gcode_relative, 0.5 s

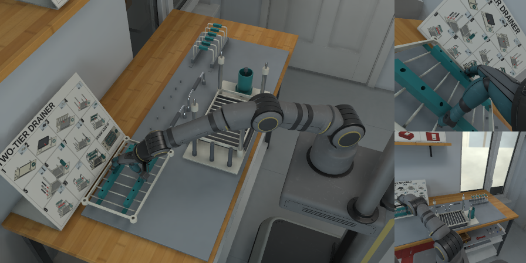R 653 272 70, 3 0 -100, 100 0 3, 81, tips 14 -18 99, 18 96 100, 4 94 103. Base. Camera 161 926 1141, 24 -63 -74, -93 -36 0

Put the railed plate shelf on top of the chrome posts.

G91 G1 X-0.3 Y-0.5 Z-0.2
